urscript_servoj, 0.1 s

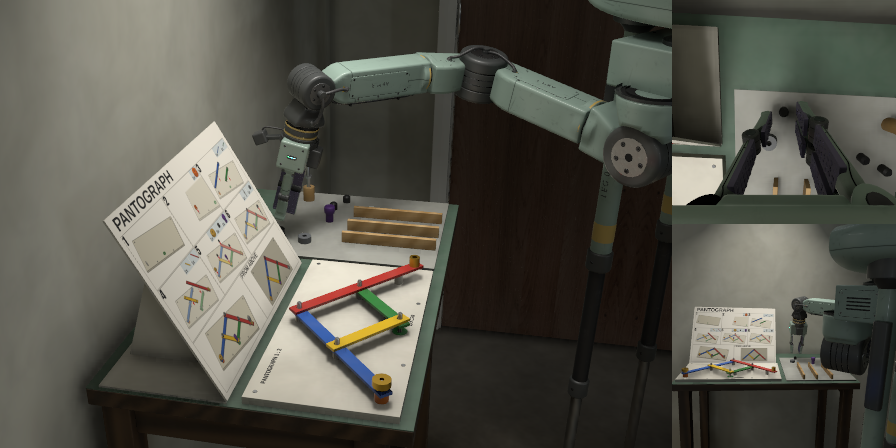R joints 87 101 -90 80 -87 81 40, 670 -473 59, 17 -17 -97, -73 -69 -1, 30. Torso joints 618. Base. Camera 1481 759 706, -55 -72 -42, -79 61 0
servoj([1.5262, 1.7667, -1.5746, 1.3959, -1.5257, 1.4133, 0.6981])
rq_move(191)
set_torso([0.618])
set_base([0.000, 0.000, 0.0000])

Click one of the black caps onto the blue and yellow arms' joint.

servoj([1.5272, 1.7571, -1.5856, 1.4052, -1.5424, 1.3958, 0.7084])
